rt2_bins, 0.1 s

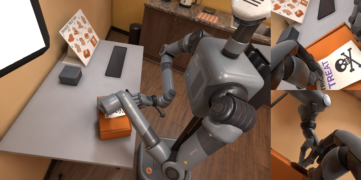R 388 4 110, 85 26 -46, 44 14 89, 18, tips 17 30 123, 25 64 125, 6 64 125, -14 64 121. L 507 38 94, 2 0 -100, -46 89 -1, 0, tips 14 -45 121, 24 -48 123, 6 -51 123, -13 -52 121. Base. Camera 400 525 804, -4 -69 -73, -99 -7 12

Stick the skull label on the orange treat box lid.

0 131 121 130 127 134 128 208 128 128 128 128 128 128 128 128 128 128 128 128 128 128 129 128 128 128 254 128 128 128 128 128 128 128 128 128 128 128 128 128 128 128
